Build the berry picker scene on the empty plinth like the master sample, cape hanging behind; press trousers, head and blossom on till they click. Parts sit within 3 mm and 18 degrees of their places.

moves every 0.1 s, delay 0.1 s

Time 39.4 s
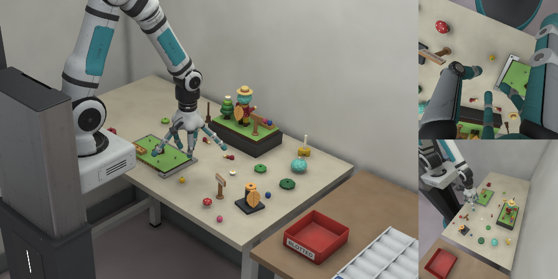C531 R486761676500600500487500599048t500468647i612464630m519526647r481526647l387464629e438616641

R524498478499532499500i502499498
R524499479499532499500i502499498
R524500479500533500500
R524500478500533500500i504499496
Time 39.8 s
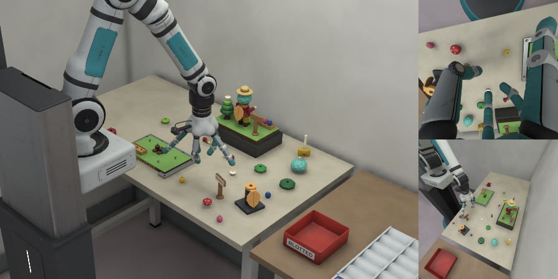C531 R497761667500600500537500593048t500468647i610464632m519526647r481526647l387464629e442616639

R524501478500532500500i504499496
R521507480500530500500
R519511483499526499500
R515514487499520499500
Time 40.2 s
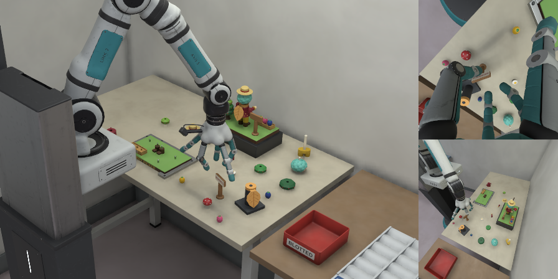C531 R507763658499600500576500565048t500468647i610464632m519526647r481526647l387464629e449619636

R510515490500514500500
R505509494500508500500
hold
hold
